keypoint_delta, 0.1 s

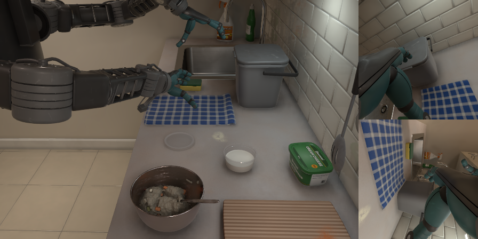R 32 462 951, 83 53 15, -15 -5 99, 96, tips 15 -36 106, 21 129 107, 4 130 108, -13 131 104. L 68 355 1140, 10 99 -6, -97 8 -23, 96, tips 15 36 107, 21 -130 107, 4 -131 108, -13 -131 105. Camera 623, -2 50 86, 100 3 0

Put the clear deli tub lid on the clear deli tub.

R505518502444545463500534464t500500500m500500500 L500499500t500500500i500500500m500500500r500500500
